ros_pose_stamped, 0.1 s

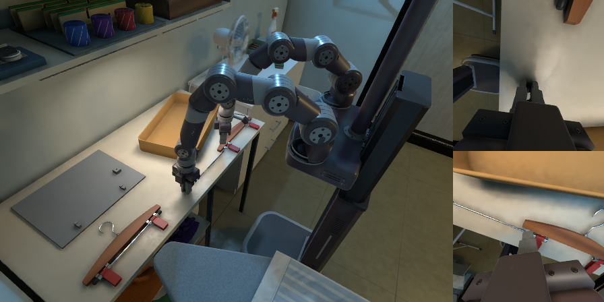R 438 73 879, 1 0 -100, 57 -82 0, 0. L 426 365 836, 0 1 -100, 100 -1 0, 12. Base. Camera 0 912 1678, 33 -67 -67, -86 -51 8
right_pose: {position: {x: 0.4381, y: 0.0728, z: 0.8792}, orientation: {x: -0.953, y: -0.301, z: -0.004, w: 0.001}}
right_gripper: {position: 0.0000}
left_pose: {position: {x: 0.4264, y: 0.3654, z: 0.8364}, orientation: {x: -0.710, y: -0.704, z: -0.002, w: 0.004}}
left_gripper: {position: 0.0117}
base: {forward: 0.0000, left: 0.0000, turn_left: 0.000}

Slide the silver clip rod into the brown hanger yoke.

right_pose: {position: {x: 0.4409, y: 0.0582, z: 0.8783}, orientation: {x: -0.954, y: -0.301, z: -0.004, w: 0.001}}
left_pose: {position: {x: 0.4263, y: 0.3653, z: 0.8369}, orientation: {x: -0.710, y: -0.704, z: -0.001, w: 0.003}}
left_gripper: {position: 0.0002}
base: {forward: 0.0001, left: 0.0002, turn_left: 0.000}
